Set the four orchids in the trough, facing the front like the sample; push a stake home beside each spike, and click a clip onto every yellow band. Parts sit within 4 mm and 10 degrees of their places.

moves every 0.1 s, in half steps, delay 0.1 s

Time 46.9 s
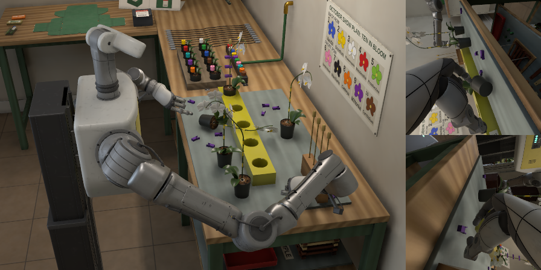C533 R571778596503571570400500505015t516529622i518572623m507547581r489543572e526741512 L475767726581549533462500593063t510503634i516395635m507453580r489457571e356758686

hold
hold
hold
L514484489500506503500t500498500i500503500
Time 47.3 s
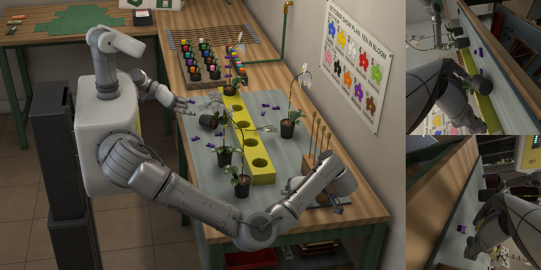C533 R571778596503571570400500505015t516529622i518572623m507547581r489543572e526741512 L476767726582547532464500593063t510503634i516395635m507453580r489457571e357758686

L535466479500516506500t501495500i500506500
L558450465500528514500t501492500i500509500
L572440457500540520500t502490498i500510498
L581438451503548523500t502489495i500510494
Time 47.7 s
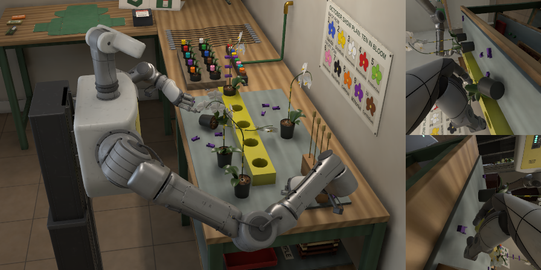C533 R571778596503571570400500505015t516529622i518572623m507547581r489543572e526741512 L485761721582553520477498597053t511497634i516403635m507453580r489457571e362755697

L585446449504552524500t502489492i500510491
L589462442503552525500t502490491i500510491
L595478437500554525500t502490493i501510494
L596498435501552524500t502491496i501510497
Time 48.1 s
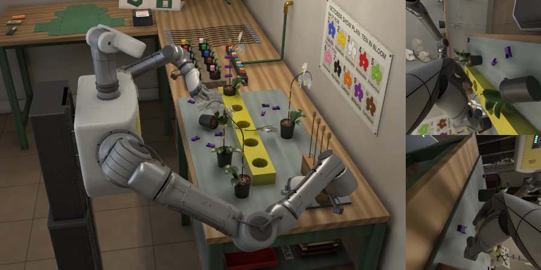C533 R571778596503571570400500505015t516529622i518572623m507547581r489543572e526741512 L506752707572569488520496598029t514481624i516419624m507453580r489457571e395737728

L595514437503552523500t501493499i501509500
L587526442504550521500i501505500
L575532448506546517500t500497500i500503500
L554530461506534511500t500497500
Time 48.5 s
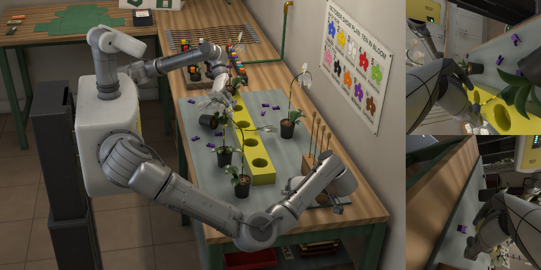C533 R571778596503571570400500505015t516529622i518572623m507547581r489543572e526742512 L522757696554579469550499586019t516475622i518427624m507453580r489457571e422732734

L534524472506524509500t499503499i500502499
L514512486t500500499i501505498m500500498r500500499
Lt500499500i500501500m499500500r501500500
L497498497500500500500t500494500i500503500m500500499r500500499
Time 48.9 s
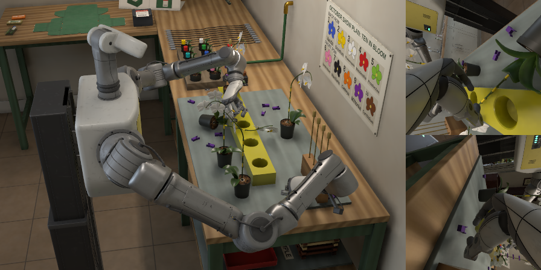C533 R571778596503571570400500505015t516529622i518572623m507547581r489543572e526742512 L528761691545582464563500578016t516474622i518430622m507453579r489457571e440734731

Lt501491499i501505499m500500497r500500497
L500498497t500498500i499498500m500500501r499500500
L500500497r500500501
L503512494m500500502
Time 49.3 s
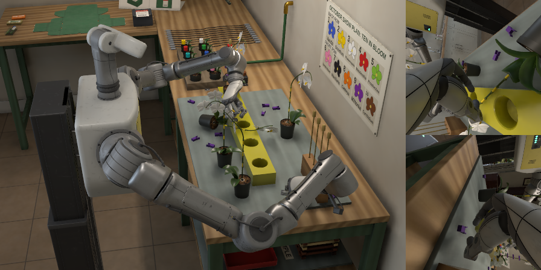C533 R571778596503571570400500505015t516529622i518572623m507547581r489543572e526742512 L528761691544582464563500578010t517468622i518431623m507453579r489457570e440734731

L507528490500502497500i500498501m500500501
L509536489
L506536489500502500500t500501500
L503528492
